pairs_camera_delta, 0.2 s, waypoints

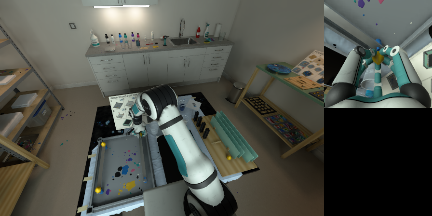R -168 204 964, 0 72 70, 5 -70 72, 22, tips 0 -18 146, 19 -6 146, 12 16 146, -12 16 146, -18 -6 146. Base. Camera 914, 0 -72 -70

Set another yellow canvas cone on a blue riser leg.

position x=-3 y=+5 z=-1 rotation rx=+0.1 ry=+0.0 rz=+0.0 grip=-15 thumb thumb_x=+0 thumb_y=+14 thumb_z=-8 index index_x=-20 index_y=+8 index_z=-12 middle middle_x=-13 middle_y=-17 middle_z=-12 ring ring_x=+14 ring_y=-16 ring_z=-13 little little_x=+20 little_y=+3 little_z=-11
